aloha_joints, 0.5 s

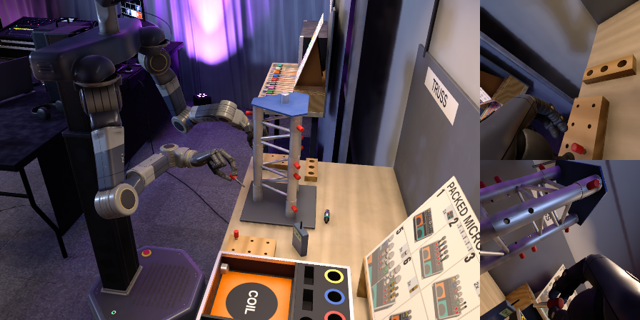R joints 59 32 -134 108 -71 -94 71, 441 -132 195, 75 -45 -49, 61 16 78, 7, tips 14 34 124, 24 55 125, 6 58 125, -10 43 56, -22 41 51. L joints 38 23 -68 102 -26 -99 62, 479 228 123, 5 21 -98, -75 -64 -17, 27, tips 15 -26 124, 23 -68 125, 6 -68 125, -10 -40 66, -22 -39 59. Torso joints 608. Base. Camera 671 -1190 861, -16 86 -49, 98 18 -2
[0.662, 0.393, -1.180, 1.786, -0.455, -1.734, 1.074, 0.29, 0.015, -0.026, 0.124, 0.023, -0.068, 0.125, 0.006, -0.068, 0.125, -0.010, -0.040, 0.066, -0.022, -0.039, 0.059, 1.024, 0.567, -2.340, 1.889, -1.247, -1.637, 1.247, 0.08, 0.014, 0.034, 0.124, 0.024, 0.055, 0.125, 0.006, 0.058, 0.125, -0.010, 0.043, 0.056, -0.022, 0.041, 0.051, 0.608, 0.000, 0.000, 0.000]

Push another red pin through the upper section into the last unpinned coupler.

[0.646, 0.456, -1.085, 1.586, -0.279, -1.715, 1.061, 0.29, 0.015, -0.025, 0.125, 0.024, -0.069, 0.125, 0.006, -0.068, 0.125, -0.010, -0.040, 0.066, -0.021, -0.039, 0.060, 0.804, 0.498, -2.304, 1.660, -1.603, -1.681, 1.332, 0.00, 0.015, 0.042, 0.122, 0.023, 0.052, 0.124, 0.006, 0.054, 0.124, -0.010, 0.043, 0.056, -0.021, 0.040, 0.052, 0.607, 0.000, 0.000, 0.000]
